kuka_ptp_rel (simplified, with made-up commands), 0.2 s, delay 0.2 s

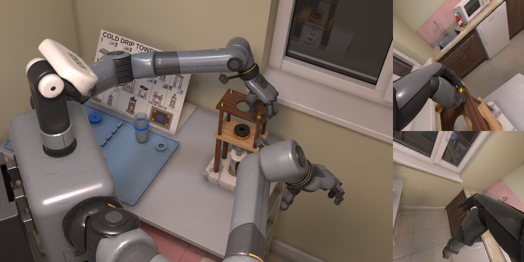R joints 79 94 -65 133 75 -69 64, 543 -223 1337, 0 0 -100, 100 0 0, 96, tips 17 -13 122, 29 106 123, 6 107 125, -18 107 121. L joints 48 49 -35 83 81 -67 -26, 678 210 1157, 0 0 -100, -58 81 0, 14, tips 20 -33 123, 25 -64 124, 6 -62 124, -14 -43 56. Torso joints 869. Base. Camera -14 -780 2315, 30 62 -72, 91 -40 3

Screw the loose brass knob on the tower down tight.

R: PTP_REL {A1 0.02, A2 0.14, A3 0.05, A4 0.17, A5 0.04, A6 -0.01, A7 0.06}
L: PTP_REL {A1 0.63, A2 -0.49, A3 0.33, A4 -1.55, A5 1.80, A6 -1.34, A7 -3.67}
L: GRIP(0.0)
